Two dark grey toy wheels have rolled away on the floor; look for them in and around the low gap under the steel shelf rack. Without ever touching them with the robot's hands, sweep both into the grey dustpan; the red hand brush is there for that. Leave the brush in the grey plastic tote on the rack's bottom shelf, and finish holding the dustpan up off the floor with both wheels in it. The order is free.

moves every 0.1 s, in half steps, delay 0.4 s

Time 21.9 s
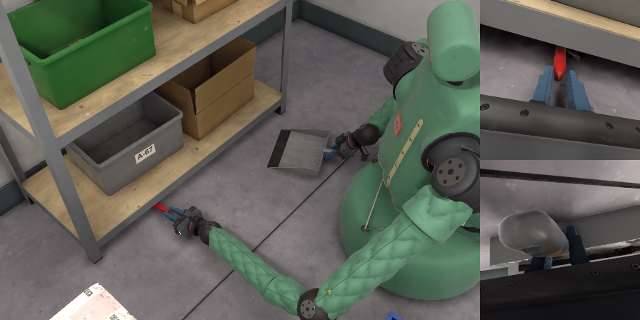C547 R580887613435573521470500405022e707792670 L421883538421517559560500580022e549845417

Le519520516
hold
hold
hold
L501498504502502502500
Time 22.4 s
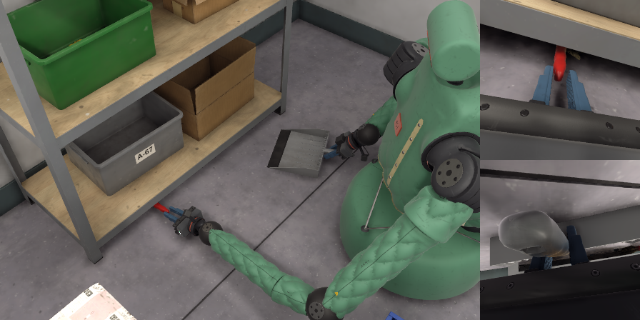C547 R580887613434573521470500405022e707793670 L421883537421517559560500580022e555851421

L502498511500504502500
L497498514500512500500
L489498514500520500500
L478498510500528500500
L470498508498534500500e445456509
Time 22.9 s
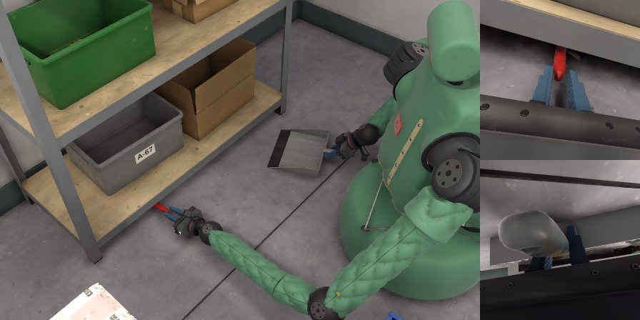C547 R580887613434573521470500405022e707793670 L421883538422516560561500579022e555851422

L471498510498532500500e453464521
L486498517498528500500e467476530
L515498528500522498500e482488517
L540496535498514498500e495494497
L566498547e513508488
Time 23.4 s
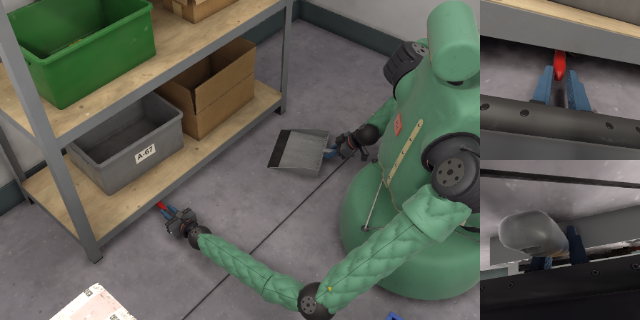C547 R580887613434573521470500405022e707793670 L417883541436516575576500565022e546844422

L581498554e518512481
L588498556500502500500e516510481
L588496558e512506484
R500496498498500498500 L588494558e508504490
L588496556e509506494
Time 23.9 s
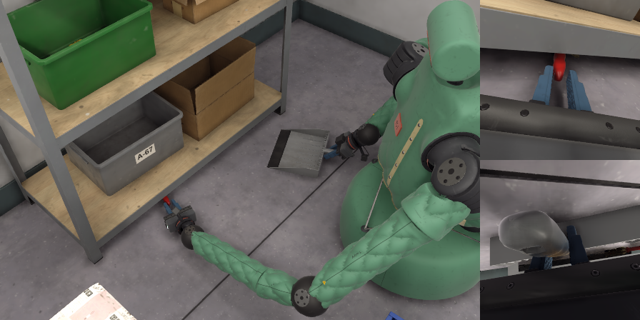C547 R580887613435573521470500405022e707793670 L423883549450517585586500551022e544842425

L587498553e511508498
L577496549e506506501
R500498500 L561496540e502502502
L539496527500500500500e495498503
L519496518500494500500e494496507
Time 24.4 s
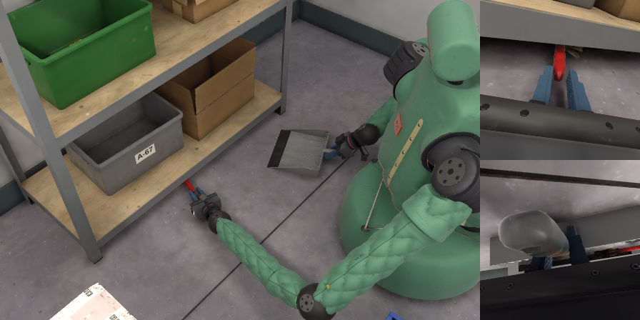C547 R580887613435573521469500405022e706793670 L449884566450517585586500551022e548845421

L507496516502486500500e503506515
L501496515502478500500e510512522
L507496526500472500500e517522536
L508496540502470500500e524532558
L499498551502472500500e525534575
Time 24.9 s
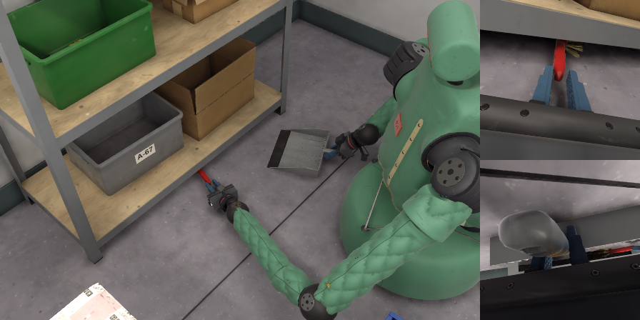C547 R580887613435573521470500405022e706793670 L460884574447517583584500554022e549846422

L475498558502482502500e514522587
L454500562502490502500e512518597
L446500552502494502500e506510587
L452500543e503504574
L464498527e496496548
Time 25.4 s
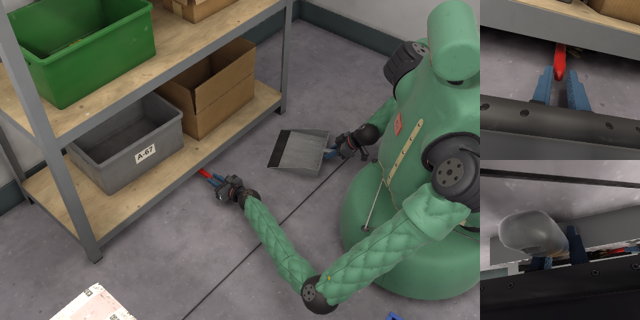C547 R580887613435573521470500405022e706793670 L459884583427517566567500574022e553852438

L477494513e509504533
L494498509503500503500e514510519
Le514510513
Le514510509
hold
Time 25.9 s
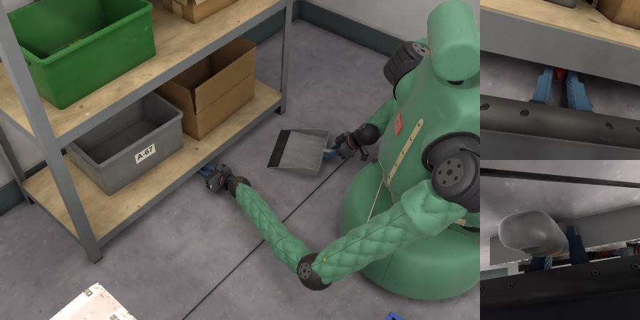C547 R580887613435573521470500405022e706793670 L447885594425516564565500576022e551851453

L502496502
L494496507
L485496511
L472496518503502503500
L464496525
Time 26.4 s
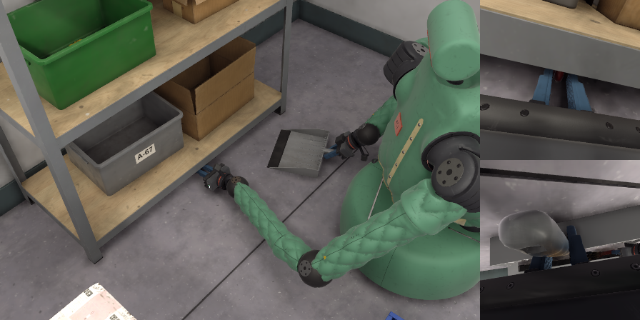C547 R580887613435573521470500405022e706792670 L447885595425516564565500576022e551851454

L466496527
R500496500500500500500 L498498500503498503500
hold
L500496500
hold
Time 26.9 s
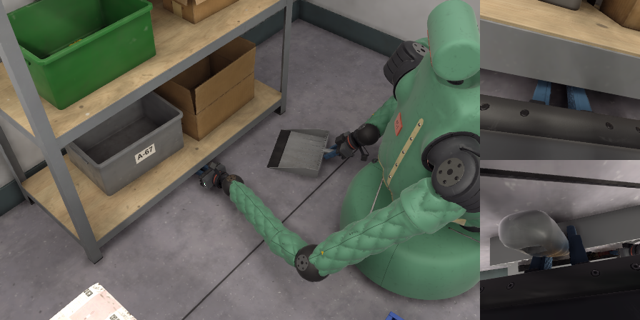C547 R580887613435573521470500405022e706793670 L442884597426517565567501575022e548848457

hold
L500496500500498500500
L500498500498498498500
L500500502495500495500
L498502502493500492500
L495502503493500492500
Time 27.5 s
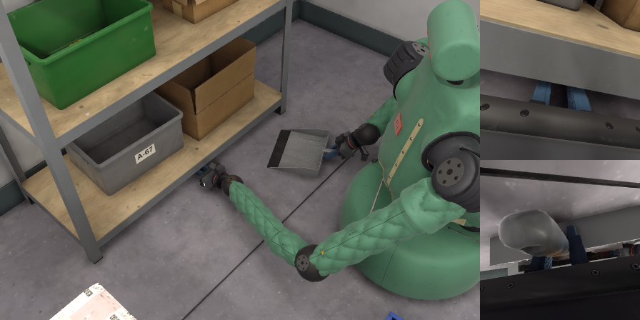C547 R580887613435573521470500405022e706792670 L442885597426516565566500575022e549849458

L493502505495502495500
L491500506
L490498508497500497500
L490496508
L488496508
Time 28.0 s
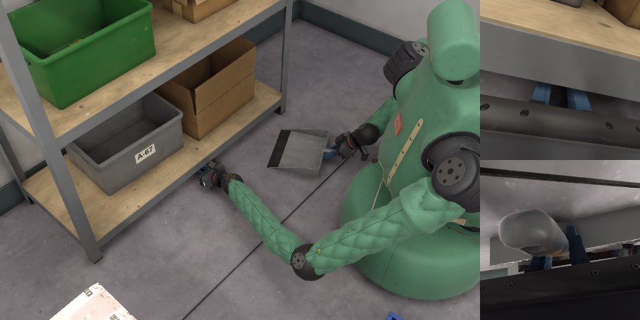C547 R580887613435573521470500405022e706792670 L442885598426521564566500576022e545846457

L488498508
L492498509
L495498505
L496496501
L498496502
